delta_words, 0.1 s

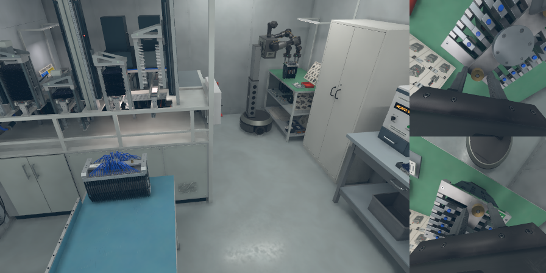R 1294 986 3964, 0 100 0, -75 0 66, 44. L 1453 986 3980, -1 100 0, -61 0 79, 44. Base. Camera 1252, 0 51 86, 100 1 0

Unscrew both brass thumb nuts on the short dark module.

R up 1 cw 1 close 40 L right 0 close 40 B500500500
